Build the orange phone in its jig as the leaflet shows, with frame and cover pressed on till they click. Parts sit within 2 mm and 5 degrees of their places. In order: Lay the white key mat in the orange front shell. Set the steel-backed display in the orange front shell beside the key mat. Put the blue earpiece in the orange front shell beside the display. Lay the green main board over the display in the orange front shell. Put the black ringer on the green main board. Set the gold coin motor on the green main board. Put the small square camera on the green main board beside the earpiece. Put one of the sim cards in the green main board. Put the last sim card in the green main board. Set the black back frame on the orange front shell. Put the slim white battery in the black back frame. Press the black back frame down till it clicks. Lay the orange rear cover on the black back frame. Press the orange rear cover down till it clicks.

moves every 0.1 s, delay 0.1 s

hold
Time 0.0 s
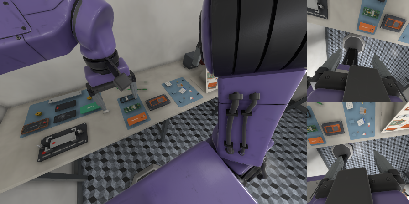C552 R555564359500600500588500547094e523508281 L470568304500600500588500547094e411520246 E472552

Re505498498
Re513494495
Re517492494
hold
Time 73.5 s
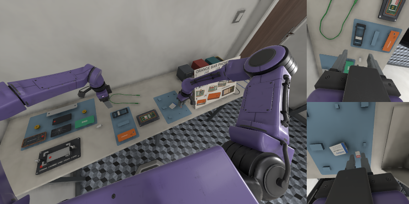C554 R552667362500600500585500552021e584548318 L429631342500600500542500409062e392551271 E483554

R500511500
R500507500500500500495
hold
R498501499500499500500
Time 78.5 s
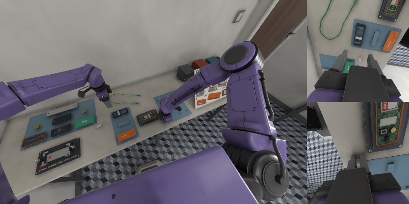C554 R517670329500600500460500591014e566547323 L429630342500600500542500409062e392551271 E483554

hold
hold
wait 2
R499486500 L501513500
R496474501500504500500e508484492 L502526501
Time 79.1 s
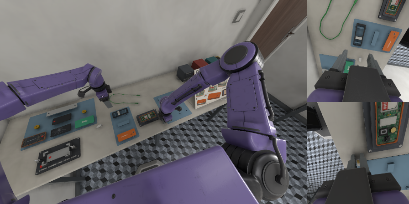C554 R517667330499600500460500592014e567546323 L430633342500600500542500409062e392552271 E483554

R483473504500520500497e493483494 L503540501
R468481507500538499500e472487498 L504545501500499501500
R457491510499549499500 L504549501
R458497509499547500500 L502544501
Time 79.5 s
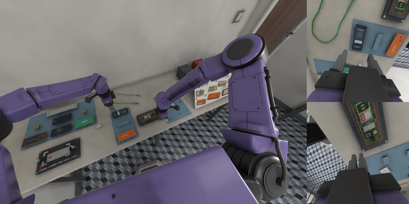C554 R505661332500600500507500600011e559541321 L431650343499600500542500409062e394560275 E483554

R474500506500530500500 L501527501
R490500501
R500499499
R502499499500500501500
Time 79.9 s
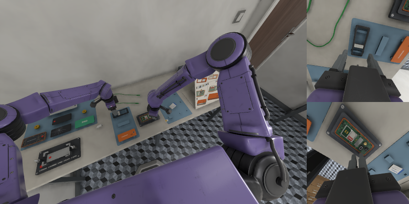C554 R500661333501600500525500597011e551540321 L431655343500600500542500409062e395564277 E483554

hold
hold
hold
R509501499504492490505
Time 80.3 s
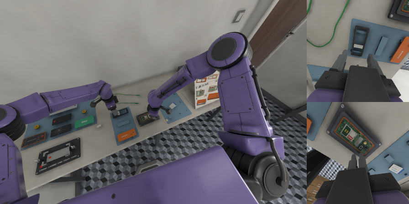C554 R501661333500600500525500597011e552540321 L431655343500600500542500409062e395563277 E483554

R520503498507484479510
R528503498508476469500
R531502498507473463506e442503485
R533502498505472459500e440513485
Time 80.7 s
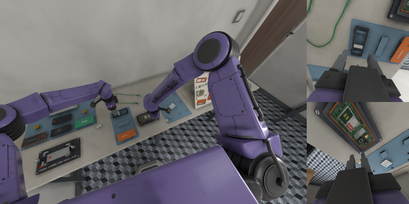C554 R510662333532594513496488599027e535539317 L431654343499600500542500409062e395563277 E483554

R533501498503473458504e443522485
R529500498500478462500e458528492
R523499498498484469500e476529499
R513499499498491481500e489521502
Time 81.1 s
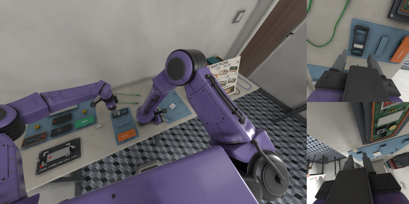C554 R521662332566569529463497593031e519548314 L431655343500600500542500409062e395564277 E483554

Re496509501
hold
hold
hold
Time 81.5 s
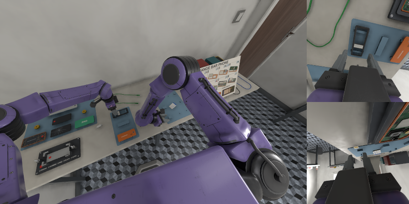C554 R522662332570565530460500592031e518550314 L431654343500600500542500409062e395563277 E483554

hold
R501500500
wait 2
R500500499
hold
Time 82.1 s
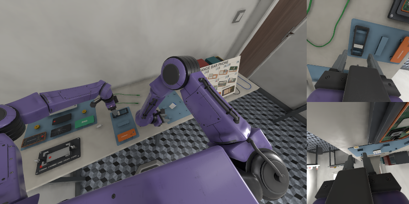C554 R522662332570565530460500592031e518550314 L431654343500600500542500409062e395563277 E483554

hold
R500506500501499499491e503508505
R500512500501498499500e505517509
R500515500e503518508
R500513501e501513505
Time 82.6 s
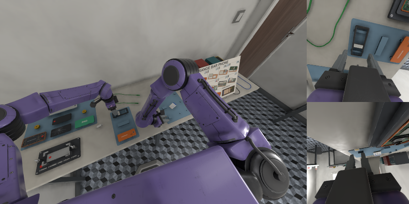C554 R522665331570564532459500591022e519554316 L431654343500600500542500409062e395563277 E483554

R500510500
R500507499
hold
R500502500
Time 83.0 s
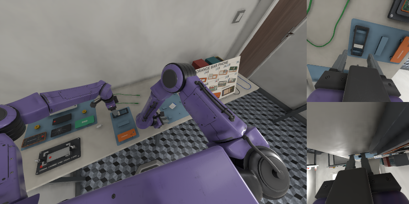C554 R522668332570563532458500591022e518557317 L431655343500600500542500409062e395564277 E483554

hold
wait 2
R500501500500500501497
R500501500500500501496
hold
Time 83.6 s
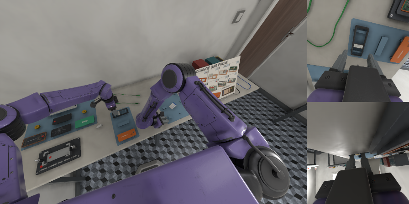C554 R522668332570563532458500591018e518557317 L431655343500600500542500409062e395564277 E483554

R500501501500500500497
hold
R500501501500500500497
hold
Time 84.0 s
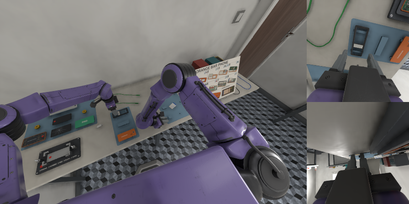C554 R522668332570563532458500591015e518557317 L431655343500600500542500409062e395564277 E483554

hold
R500501501500500501496
R500501501500500501509
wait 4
R500498500
R500496500
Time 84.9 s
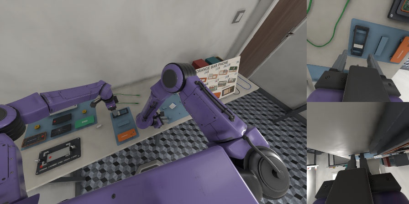C554 R522668332570564532458500591015e519557317 L431655343500600500542500409062e395564277 E483554

R500491500
R500488500
R500488500
R500490500
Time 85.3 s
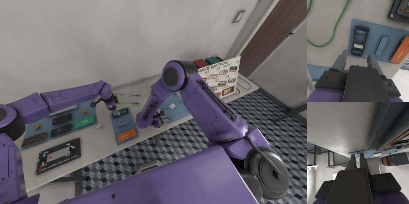C554 R522665332570564532458500591015e519553316 L431655343500600500542500409062e395564277 E483554

R500494500
hold
hold
R505500502505509511500
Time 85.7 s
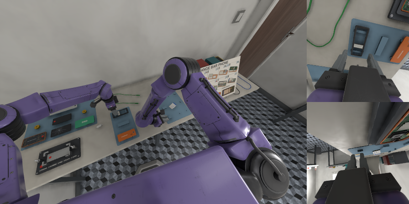C554 R522663332570564532458500591015e520552315 L431655343500600500542500409062e395564277 E483554

R509500505510519523500e535479510
R513499507512527532500e552472512
R514499506511531534500e559473510
R514499506509534533500e563476506
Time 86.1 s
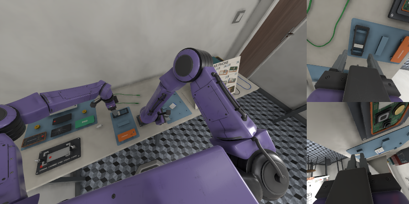C554 R526663334552582524492477597015e536543319 L431655343500600500542500409062e395564277 E483554

R512498506506537532500
R511497506503538531500
R512497506501539530500
R513497507499539529500e573500491
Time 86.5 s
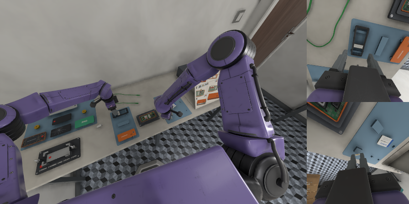C554 R530662336527596511541478588015e561537319 L431654343500600500542500409062e395563277 E483554

R515498509500538528500e573505486
R517500511506534529500e567505480
R519501513513529527500e563508475
R517502510518520522500e568523472
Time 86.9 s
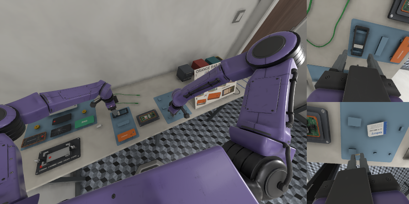C554 R537661340490599513584501554015e587539312 L431654343500600500542500409062e394563276 E483554

R513503509521512517500e571541468
R511503510523507513500e567551464
R509502509520505509500e551547466
R506500507516503505500e534536473
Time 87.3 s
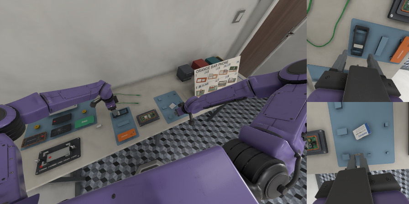C554 R541663343476590537589506545015e611555300 L431654343500600500542500409062e394563277 E483554

R504500505512501503500e522526479
R504500504511501503500e517522481
R505501504510501503500
R504501503510501503500
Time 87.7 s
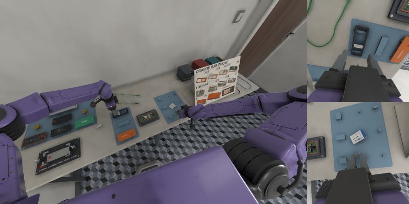C554 R543663345472581551590503543015e618564292 L431655343500600500542500409062e395563277 E483554

R492502500509499505500e518545468
R494501501509499505500e521570443
R507500504511502503500e517573427
R522500506513504502500e506564419
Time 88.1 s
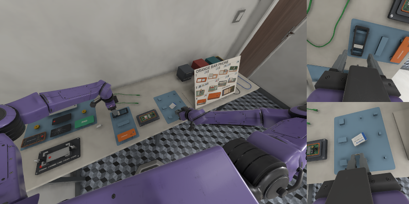C554 R541663345467573560590504544015e625585275 L431654343500600500542500409062e395563276 E483554

R517500505514503503500e489568415
R509500504513502504500e472571416
R505500504513502505500e462563426
R503500502509501503500e470539452
